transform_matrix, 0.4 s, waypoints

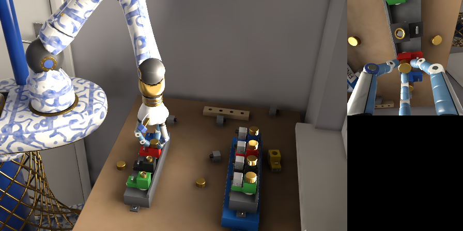R 374 -170 918, 1 1 -100, -57 82 1, 28, tips 0 -23 147, 19 11 147, -19 10 147. Base. Camera 301 -1218 1758, 10 81 -58, 99 -13 0
matrix: -0.824 -0.567 0.008 0.374 -0.567 0.824 0.013 -0.170 -0.014 0.006 -1.000 0.918; gripper: 0.028; thumb: 0.000 -0.023 0.147; index: 0.019 0.011 0.147; middle: -0.019 0.010 0.147
base: 0.000 0.000 0.000

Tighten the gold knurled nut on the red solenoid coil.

matrix: -0.077 -0.997 0.008 0.373 -0.997 0.077 0.015 -0.171 -0.016 -0.007 -1.000 0.917; gripper: 0.035; thumb: 0.000 -0.025 0.147; index: 0.022 0.012 0.147; middle: -0.022 0.012 0.147
